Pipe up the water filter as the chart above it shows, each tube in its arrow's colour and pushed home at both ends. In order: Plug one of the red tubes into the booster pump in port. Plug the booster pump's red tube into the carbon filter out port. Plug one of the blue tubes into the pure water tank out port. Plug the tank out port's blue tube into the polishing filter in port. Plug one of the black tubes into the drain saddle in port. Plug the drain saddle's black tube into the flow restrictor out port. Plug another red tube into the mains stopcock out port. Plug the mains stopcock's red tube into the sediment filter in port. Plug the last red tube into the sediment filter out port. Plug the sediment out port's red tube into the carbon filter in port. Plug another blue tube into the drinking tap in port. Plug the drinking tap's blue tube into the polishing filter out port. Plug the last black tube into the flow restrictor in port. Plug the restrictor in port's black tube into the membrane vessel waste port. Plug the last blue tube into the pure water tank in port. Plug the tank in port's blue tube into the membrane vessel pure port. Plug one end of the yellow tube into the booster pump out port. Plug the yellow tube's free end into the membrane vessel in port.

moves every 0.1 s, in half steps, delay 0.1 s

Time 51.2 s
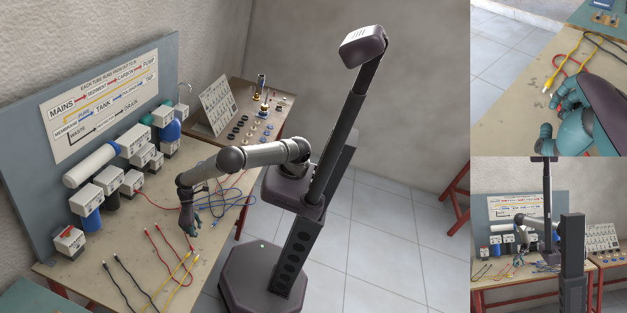C538 R499776459548587485469500405011t517528606i518565607m506544574r490540566l478539559e521664457

R495482489500574500500r500500501
R495488489500574500500
R495498489501574502500
R495510489501572502500
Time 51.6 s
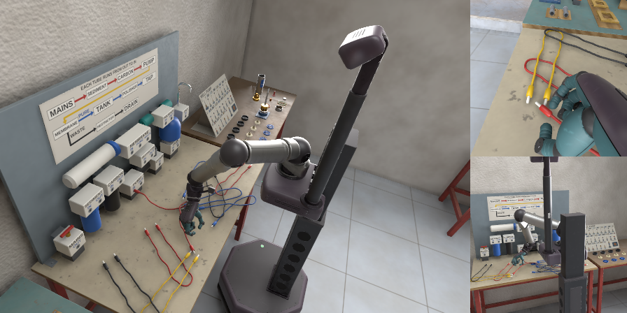C538 R497773456538587468436500423012t517527606i517566608m506543575r490540566l479539559e523657457

R498526492500560500500e507500490
R500534496500544500500
R502530499500528500500
hold
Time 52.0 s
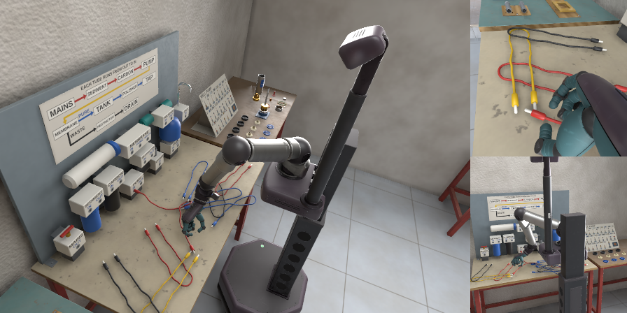C538 R496777455527587458415500447012t517527606i517566608m506543575r490540566l479539559e524658456

hold
hold
hold
hold
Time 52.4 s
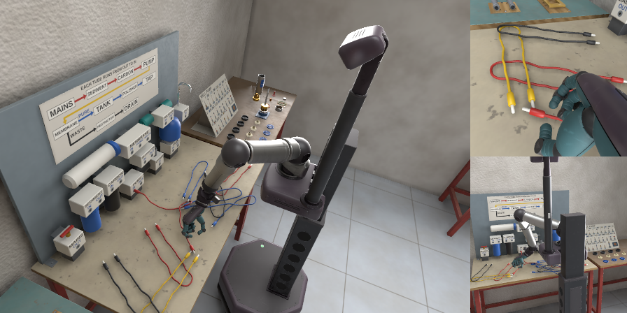C538 R496779455525587457413500450012t517527606i517566608m506543575r490540566l479539559e524659456

R495518480500496500500
R491538462500494500500
R491554456500492500500
R492560464500492500500e495554485
R496554478
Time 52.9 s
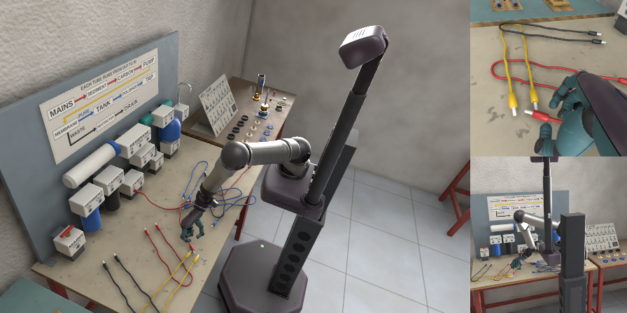C538 R495784450526587458415500448012t517527606i517566608m506543575r490540566l479539559e523664455

R499544489
R501534497
R502524499
R503516501
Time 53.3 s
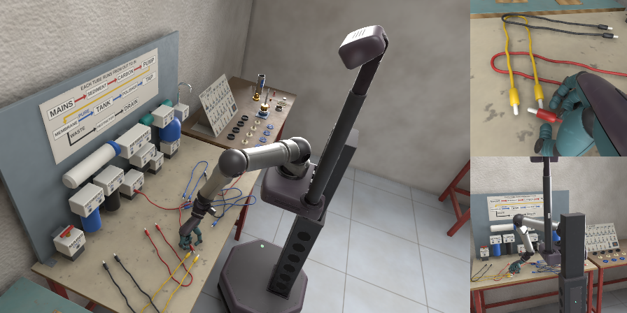C538 R494791448527587458416500446012t517527606i517566608m506543575r490540566l479539559e522670454

hold
hold
hold
R503502501t500505500i501495500
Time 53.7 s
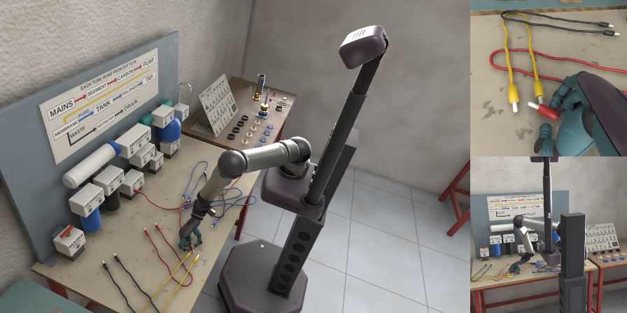C538 R494792448527587458416500446012t517527606i517566607m506543575r490540566l479539559e522670454

hold
R503500501500498500500
R503500501i500495500
hold
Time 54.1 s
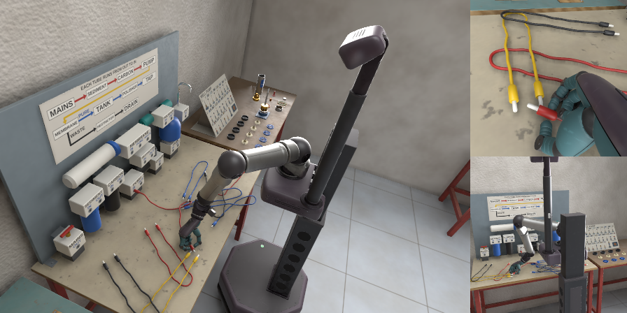C538 R494792448527587458416500446006t518531606i518562607m506543575r490540566l479539559e522670454

R503500501498498501500t499502500i500496500
Rt500503500i500500501
R503500501500498500500t500501500
R503500501500498500500t501512494i502488493m500500498r500500498l500500499
